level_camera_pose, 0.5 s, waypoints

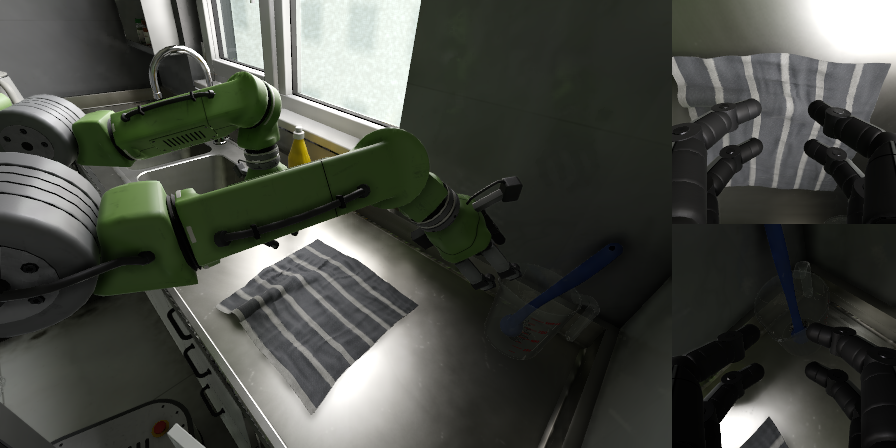R 251 303 349, 75 63 18, 5 22 -98, 36, tips 18 -26 147, 18 26 147, -18 26 147, -18 -26 146. L -98 392 503, 12 99 -6, 63 -3 77, 36, tips 18 26 147, 18 -26 147, -18 -26 147, -18 26 147. Camera 513, 3 59 81, 100 -5 0
R563576337575563518505522402036t500500500i500500500m500500500r500500500 L476598376512599494563497577036t500500500i500500500m500500500r500500500

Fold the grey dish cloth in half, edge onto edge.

R538585336540591509463524410036 L477601373501600500569500572036
